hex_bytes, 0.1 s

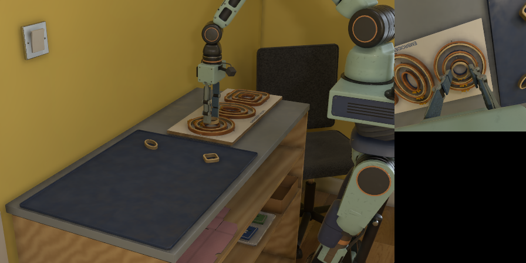R 47 631 1704, -1 100 0, -46 0 -89, 50. Base. Camera 693, 0 38 93, 100 0 0

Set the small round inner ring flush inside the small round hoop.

8037FF820800800800B60800800800
